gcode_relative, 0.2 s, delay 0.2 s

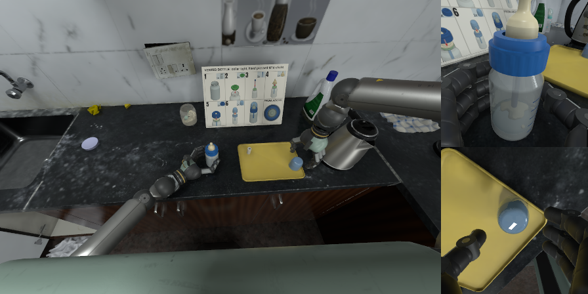R 492 -361 89, -1 0 -100, -76 -66 1, 67, tips 0 -43 145, 23 42 146, 0 42 146, -23 42 146. L 527 21 58, 63 -77 -9, -77 -64 -1, 50, tips 0 35 144, 23 -32 146, 0 -33 146, -23 -33 146. Base. Head -2 54. Camera 127 -4 673, 59 -2 -81, -4 -100 0

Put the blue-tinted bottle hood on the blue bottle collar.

T1 G91 G1 X0.5 Y0.6 Z-16.4 A0.0 B0.0 C0.0 S68.1
T2 G91 G1 X0.0 Y0.0 Z0.0 A0.0 B0.0 C0.0 S35.3
